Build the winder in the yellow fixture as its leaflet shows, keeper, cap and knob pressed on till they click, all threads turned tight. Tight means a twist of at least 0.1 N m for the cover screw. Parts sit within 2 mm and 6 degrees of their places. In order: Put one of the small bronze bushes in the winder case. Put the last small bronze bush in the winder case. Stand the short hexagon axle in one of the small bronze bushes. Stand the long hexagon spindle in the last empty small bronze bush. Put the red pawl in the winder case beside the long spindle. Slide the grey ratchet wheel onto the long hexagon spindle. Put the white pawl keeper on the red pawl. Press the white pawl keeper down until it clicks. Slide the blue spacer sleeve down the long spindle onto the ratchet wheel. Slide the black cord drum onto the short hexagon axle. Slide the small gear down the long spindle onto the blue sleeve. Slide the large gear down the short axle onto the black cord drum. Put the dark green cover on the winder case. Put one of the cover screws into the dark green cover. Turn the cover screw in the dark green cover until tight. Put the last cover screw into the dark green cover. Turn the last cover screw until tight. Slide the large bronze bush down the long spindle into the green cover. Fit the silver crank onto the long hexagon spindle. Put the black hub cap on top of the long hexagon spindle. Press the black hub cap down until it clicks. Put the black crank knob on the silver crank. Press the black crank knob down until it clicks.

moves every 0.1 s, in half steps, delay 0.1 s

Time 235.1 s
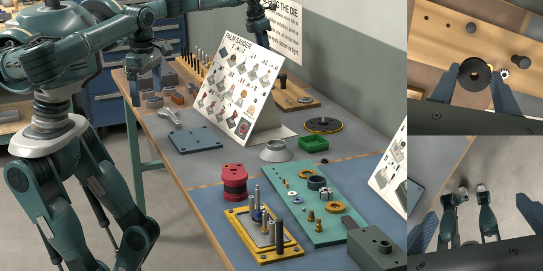C523 R454643658501600500460500408110e403600604 L547672855520598509538501407044e463619835

B528468500
B530466500
B531464500
B531463500
B532463501
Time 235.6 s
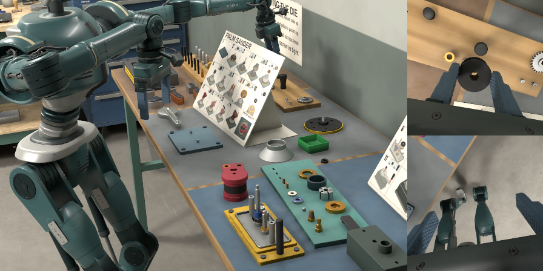C523 R462643634500600500460500408110e410600580 L555672831520598509538501407044e470619811

B532463501
B531463500
B530465500
B529467500
B527469500
